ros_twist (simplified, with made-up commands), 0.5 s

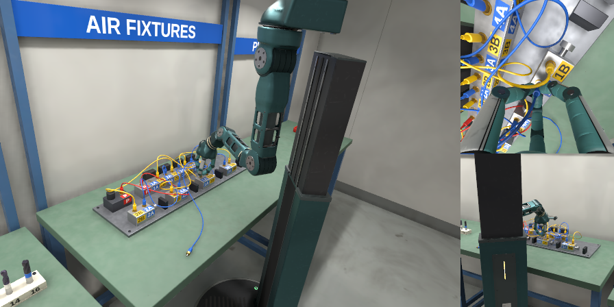R 273 -271 84, 17 -3 -99, -73 67 -14, 6, tips 0 -12 151, 10 6 151, -9 5 150. Base. Camera 277 910 730, -10 -91 -41, -99 5 12

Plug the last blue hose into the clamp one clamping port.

twist: {linear: {x: 0.000, y: 0.000, z: -0.028}, angular: {x: 0.00, y: 0.00, z: 0.00}}
gripper: {position: 0.032}
thumb: {thumb_x: 0.000, thumb_y: 0.000, thumb_z: 0.000}
index: {index_x: 0.000, index_y: 0.000, index_z: 0.000}
middle: {middle_x: 0.000, middle_y: 0.000, middle_z: 0.000}
cmd_vel: {linear: {x: 0.000, y: 0.000}, angular: {z: 0.000}}
